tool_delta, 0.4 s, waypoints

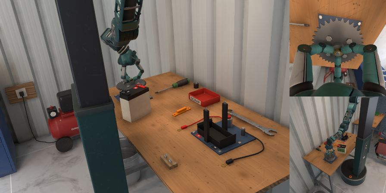R -123 482 1266, 0 100 1, -100 0 -8, 23, tips 0 -20 136, 17 10 136, -17 10 136. Base. Camera 573, -4 41 91, 99 11 0

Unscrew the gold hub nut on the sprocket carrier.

R500500499500500553501t500501500i500500500m499501501 B500500500
